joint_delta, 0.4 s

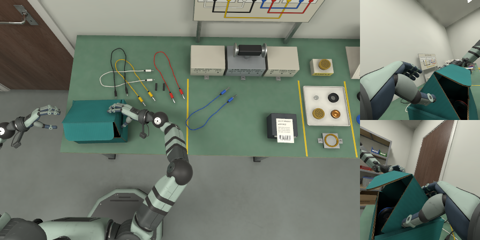R joints 117 38 23 83 -55 -33 -27, 543 -103 166, -19 78 -60, 62 56 54, 77, tips 13 -5 105, 18 85 105, 4 84 105, -11 83 102. L joints 127 51 21 99 -49 -26 -37, 521 140 211, -1 -87 -49, -65 38 -66, 61, tips 13 -3 104, 18 -78 106, 3 -76 106, -10 -75 102. Torso joints 670. Base. Camera 229 -389 1260, 27 1 -96, 1 -100 0

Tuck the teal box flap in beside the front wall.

R498471513432538420589504t500494499i500504499m499508499r500507500 L802485424722723666644519t499513499i500489499m500486500r500485500 B500500500
